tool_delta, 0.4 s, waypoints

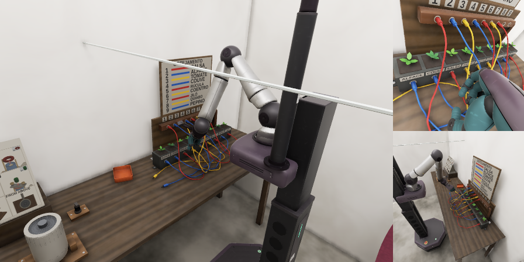R -26 658 1157, -29 96 1, 6 1 100, 10, tips 18 29 107, 17 66 108, 6 43 74, -10 41 66, -21 39 59. Base. Camera 834, 1 43 90, 100 -3 0

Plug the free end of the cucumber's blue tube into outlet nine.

R536418631516501440501t500500500i500500500m500500500l500500500 B500500500
